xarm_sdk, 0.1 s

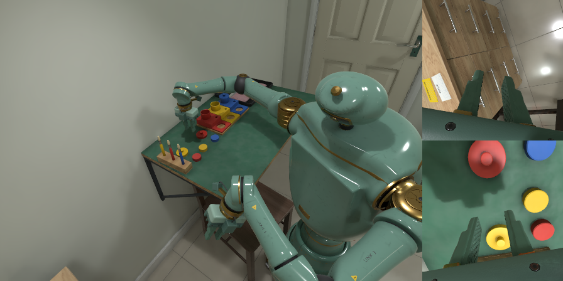R 399 -579 1049, 0 0 -100, -58 82 0, 32. L 516 7 1069, 50 -6 -86, -86 11 -50, 25. Base. Camera 590 390 1782, -22 -73 -65, -92 38 -12
right.set_servo_cartesian([399.2, -579.0, 1049.5, 179.9, 0.1, -144.6])
right.set_gripper_position(247)
left.set_servo_cartesian([515.6, 6.5, 1068.6, -149.8, 0.0, -97.2])
left.set_gripper_position(197)
base.move(0.0, 0.0, 0.0)

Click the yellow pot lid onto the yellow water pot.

right.set_servo_cartesian([432.7, -556.5, 1035.8, 180.0, 0.2, -144.6])
left.set_servo_cartesian([515.7, 6.4, 1068.5, -149.8, 0.0, -97.2])
base.move(0.1, 0.0, 0.0)
